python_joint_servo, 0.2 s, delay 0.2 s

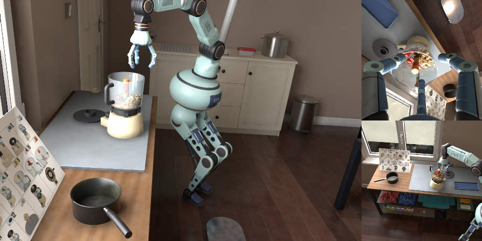R joints 95 43 56 11 82 -66, -51 -629 338, 1 -1 -100, 86 -51 1, 78, tips 0 -47 147, 40 24 146, -41 23 146. Torso joints 206. Base. Camera 910 -1735 694, -50 77 -39, 82 57 9
arm.servo_j([1.664, 0.744, 0.972, 0.188, 1.438, -1.150])
arm.gripper.move(0.078)
arm.move_thumb(0.000, -0.047, 0.147)
arm.move_index(0.040, 0.024, 0.146)
arm.move_middle(-0.041, 0.023, 0.146)
torso.move(0.206)
base.move(0.000, 0.000, 0.000)

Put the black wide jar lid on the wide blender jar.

arm.servo_j([1.664, 0.738, 0.980, 0.188, 1.435, -1.151])
arm.move_thumb(0.000, -0.046, 0.147)
base.move(-0.015, -0.034, 0.000)
